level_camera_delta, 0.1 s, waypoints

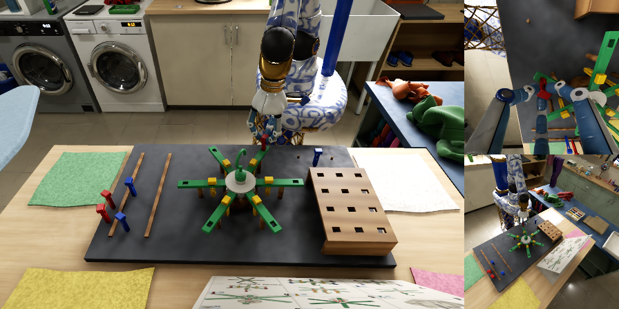R 89 479 586, -4 100 -3, -51 -4 -86, 14, tips 0 -12 146, 14 8 146, -14 8 147. Base. Camera 614, -1 69 73, 100 1 0

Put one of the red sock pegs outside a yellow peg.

R500515500498500500487t500504499i493497497m508497497 B500501500
